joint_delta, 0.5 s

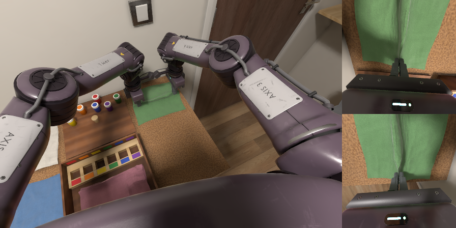R joints 85 3 -129 32 -62 29 26, 644 -158 37, -1 0 -100, 98 22 -1, 3. L joints 84 -7 -119 34 -68 19 59, 607 32 39, 0 0 -100, -98 -21 0, 2. Torso joints 737. Base. Camera 126 -17 654, 53 -12 -84, -23 -97 0

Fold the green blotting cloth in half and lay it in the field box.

R497494494487501509497503 L503513508521500489505498 B500500500
